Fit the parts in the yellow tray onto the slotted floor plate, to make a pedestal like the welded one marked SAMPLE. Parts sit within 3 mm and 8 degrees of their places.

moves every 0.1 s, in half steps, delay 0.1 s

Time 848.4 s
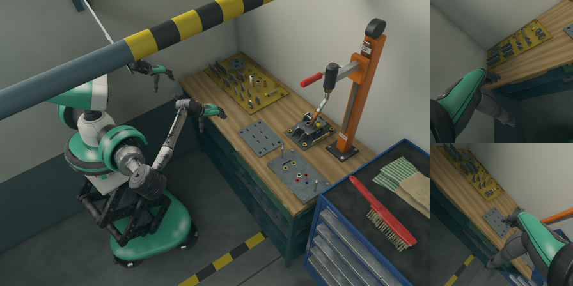C549 R458733482499600500570501572096t515488623i521606624m504606625r487607622l472604602e413696385 L393737566499600500431500428096t515512623i521394624m504394625r487393622l472396602e305710590

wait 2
Li501500500r500511501l500502501
Li502500500m501500500r500542494l502524507
Li502500500m502500500r502563467l506554496
Lr503550448l507560468
Ll505537455
Ll501510465
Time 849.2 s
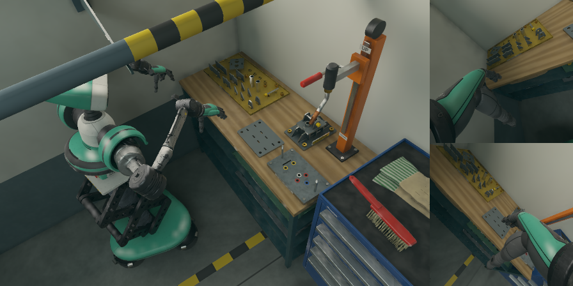C549 R458733482499600500570501572096t515488623i521606624m504606625r487607622l472604602e413696385 L393737566499600500431500428096t515512623i523394624m506394625r490460580l478459586e305710590

Ll500500486
Lr500499495l500499494
B502500497
B506501490
B511501480
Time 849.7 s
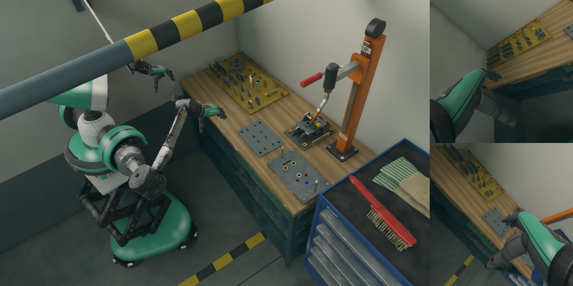C549 R458733481500600500570501571096t515488623i521606624m504606625r487607622l472604602e412696384 L394736565500600500431500428096t515512623i523394624m506394625r490460567l479461560e307710591

B516501470
B522502461
B526502452
B530502444
B534502438
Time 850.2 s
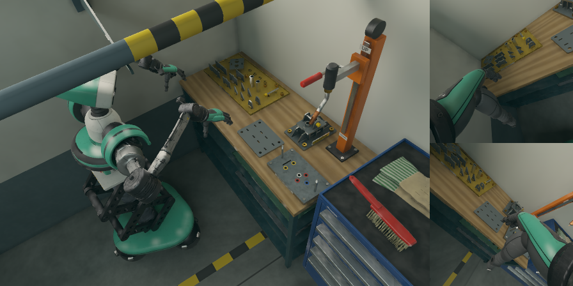C549 R466733470499600500580501561096t515488623i521606624m504606625r487607622l472604602e406696380 L414737563500600500421500439096t515512623i523394624m506394625r490460566l479461560e335710601

B537502433
B539502429
B541503426
B541502425
B541502426
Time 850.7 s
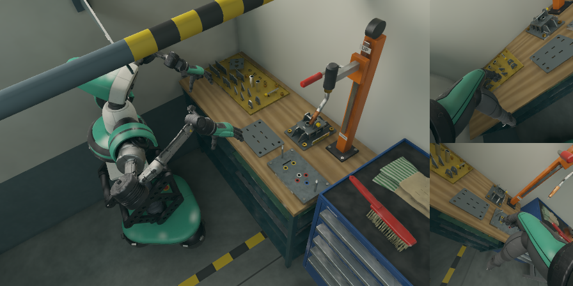C549 R477733447499600500593501538096t515488623i521606624m504606625r487607622l472604602e395696376 L451737550499600500408500462096t515512623i523394624m506394625r490460566l479461560e386710607

R499500497 B540502428
B538502432
B535502437
B531502442
B527502449
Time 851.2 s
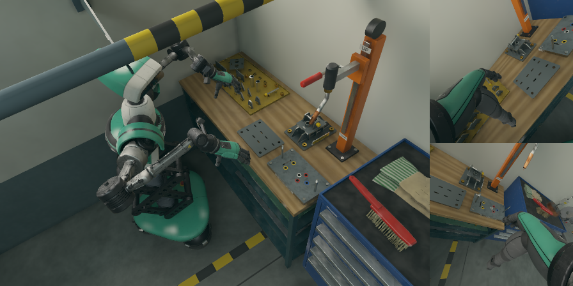C549 R481733422499600500599501513096t515488623i521606624m504606625r487607622l472604602e383696375 L482737529499600500401499486096t515512623i523394624m506394625r490460566l479461560e432710601

B523502458
B518502468
L497498501 B513501477
B507501487
hold
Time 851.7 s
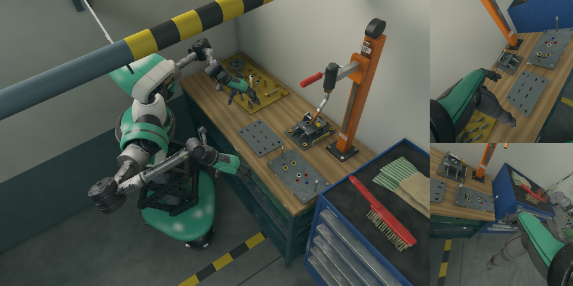C549 R480733410499600500600501500096t515488623i521606624m504606625r487607622l472604602e379696375 L496737515499600500400499499096t515512623i523394624m506394625r490460566l479461560e452710595

hold
hold
hold
hold
L511498513500496500500t500495501i501508501m500505500
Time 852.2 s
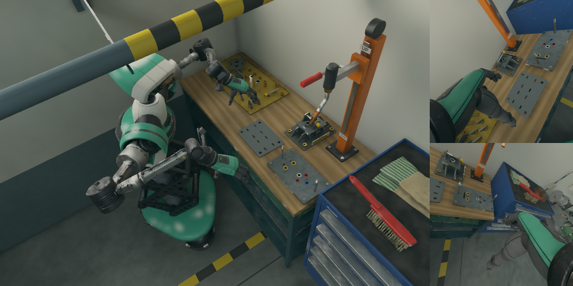C549 R480733410499600500600501499096t515488623i521606624m504606625r487607622l472604602e378696375 L495737515500600500400500500096t515512623i523394624m506394625r490460566l479461560e452710595

L521500529500492500500t500490501i501514501m500511500
L535518550500486500500t500489501i500514500m500512500
L546538567500480500500t500487500i500512500m500512500
L554548575500478500500t500488500i500512500m500512500
L556550574500478500500t500488500i500513500m500512500
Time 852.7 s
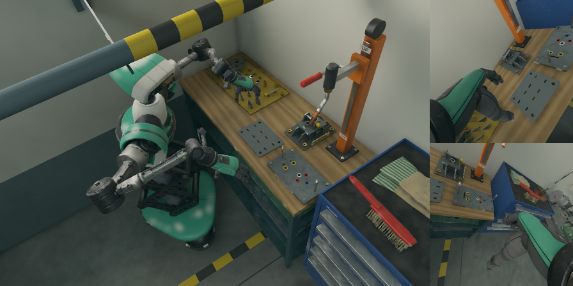C549 R480733410499600500600501499096t515488623i521606624m504606625r487607622l472604602e378696375 L504742527499600500401499487071t515497624i524413625m506409625r490460566l479461560e448715601

L556550574501478498500t500487500i500512500m500512500e482518522
L556548574501478498500t500489500i500507500m500512500e483514520
L555548576501476498500t500490500i500505500m500511500e485516517
L554550575500476500500t500498500i500504500m500505500
L554548573500478500500t500497500m500503500
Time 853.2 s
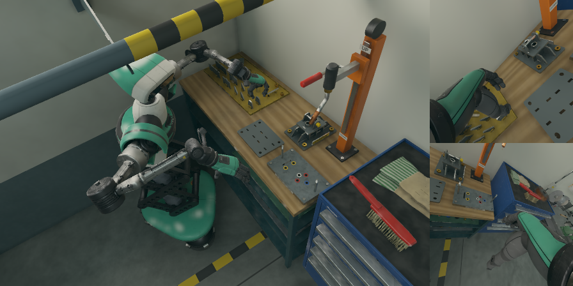C549 R480733410499600500600501499096t515488623i521606624m504606625r487607622l472604602e378696375 L519755547499600500406499467037t515480624i524428625m506428625r490460566l479461560e444720606

L554550573501478498500t500501500i500501500
L556550574501478498500t500495499i500502499m500503499r500500499l500500499
L556548574501478498500t500498500i499500500m500501500r499500500l501500500
L554548573501476498500t500497500i500501500m500501500r499500500
L554548573501476498500t500494499i500503500m500503499r500500498l500500499e512510486
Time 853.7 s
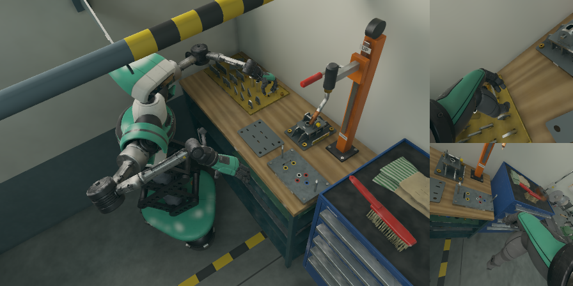C549 R480733410499600500600501499096t515488623i521606624m504606625r487607622l472604602e378696375 L534769568499600500415499448032t515477624i523430625m506430625r490460566l479461559e445725604

L554548573499478497500t500499500i500499500m500499500r501500500l500501500e516508481
L555546571499478497500t500501500l500500501
L552546570501478498500r500500501l500500501
L547544562501482498500
L533534542501488498500
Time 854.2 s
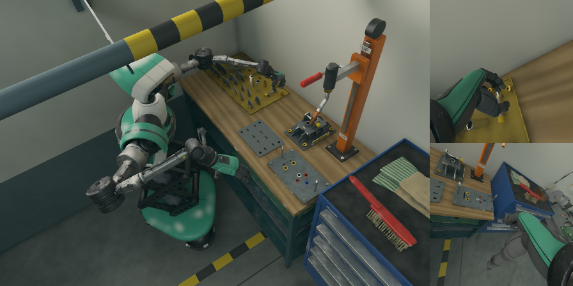C549 R480733410499600500600501499096t515488623i521606624m504606625r487607622l472604602e378696375 L549782588499600500427499431032t515476624i523429625m506430625r490460566l479461560e451729597

L517524520501492498500
L508512506
L504506502
hold
hold
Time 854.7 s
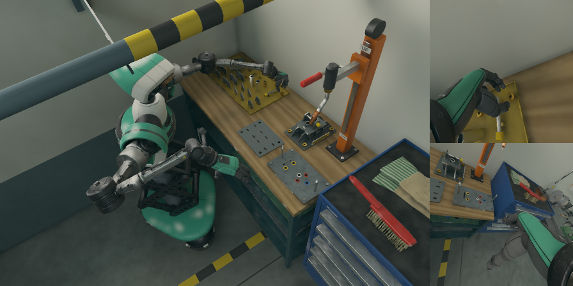C549 R480733410499600500600501499096t515488623i521606624m504606625r487607622l472604602e378696375 L552787592499600500431500428032t515476624i523429625m506429625r490460566l478461560e452730594

hold
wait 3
L502516496502500501500
L505530494
L505532496502500501500
L503526499t500498500i500502500m500502500
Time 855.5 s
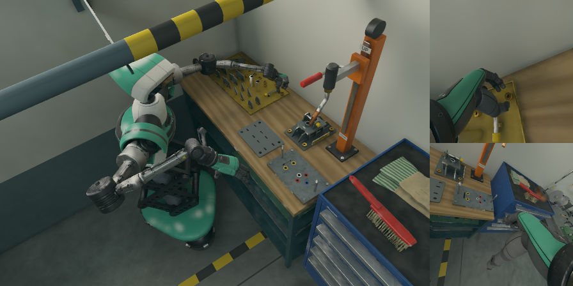C549 R480733410499600500600501499096t515488623i521606624m504606625r487607622l472604602e378696375 L553792591499600501431500428032t515476624i523429625m506429625r490460566l478461560e454732591

L500520500t500496500i500504500m500505500
L498514499t500496500
Lt500496500i500504500m500505500
L500502500t500497500i500504500m500505500
Lt500497500i500504500m501505500
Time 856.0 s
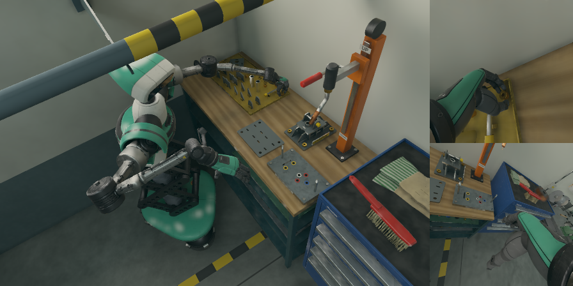C549 R480733410499600500600501499096t515488623i521606624m504606625r487607622l472604602e378696375 L553796591499600501431500428022t515472624i523434625m506435625r490460566l478461560e454734591

Lt500497500i500504500m501505500
Lt500497500i500504500m500505500
Lt499501500i500505500m500499500
Lt500494498i500502499m499503498r500500499l501500499
Lt501485496i499505498m499506497r500500497l501500497
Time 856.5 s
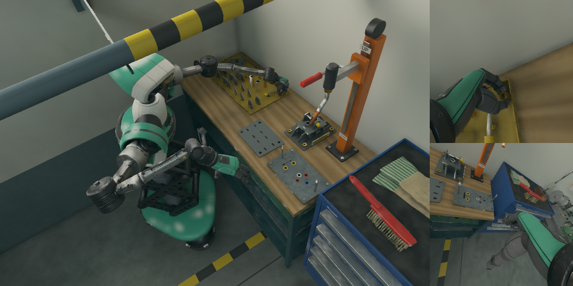C549 R480733410499600500600501499096t515488623i521606624m504606625r487607622l472604602e378696375 L553796591499600501431500428017t515472625i524439626m506439626r490460566l478461560e454734591

Li499504498
Li499505498r500500497l501500497
L500498500i499506498m500507497r500500497l501500497
L500494500i499507498r500500497
L500488500r500500497l500500498
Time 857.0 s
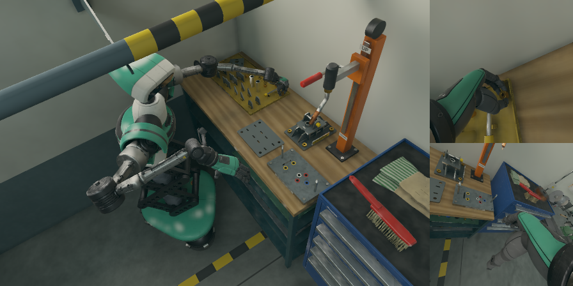C549 R480733410499600500600501499096t515488623i521606624m504606625r487607622l472604602e378696375 L553796591499600501431500428014t516468624i524438625m506440625r490460561l479461555e454734591

L500478500r500500497l500500498
L497472496
L486466484502504501500r500499498l500499498
L473466466503508499500e483480532
L456478441503514499500t501487496
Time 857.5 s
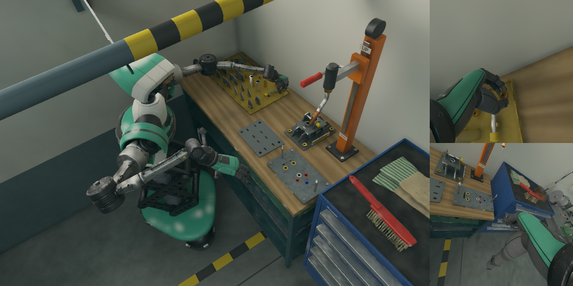C549 R480733410499600500600501499096t515488623i521606624m504606625r487607622l472604602e379696375 L551789589499600502429501429014t516468624i524439625m506440625r491460558l479460552e452731595

L441494422504518500500t501485495i499508498m500508497r499499499l500499499
L437502413504520500500t501483494i498509497m500509496
L436502411504520500500t501482494r499499499l500499499
L433504411504520500500r500498499e489498512
L433504411504520500500e495498506
